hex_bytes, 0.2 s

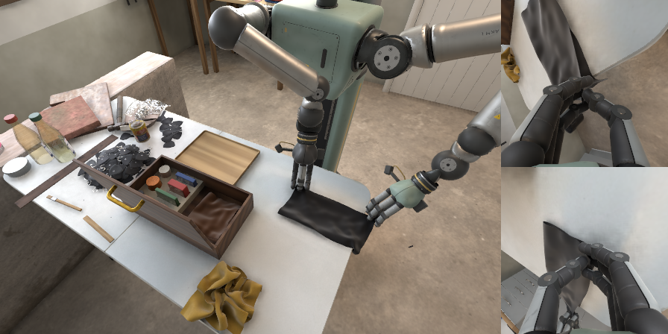R 132 696 539, -10 88 -46, 21 47 86, 0, tips 0 -4 143, 23 0 145, 0 12 149, -23 1 145. L 335 698 420, -61 78 -14, 73 62 29, 0, tips 0 5 144, 23 3 144, 0 -9 149, -23 3 145. Base. Camera 729, -3 74 67, 100 4 0

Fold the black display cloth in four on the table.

800800800800800800C578006F48248008E580E8008DF80B8008B980F8008047FD800800800B4A80092B8198006C48028006D68068006CB802800800800
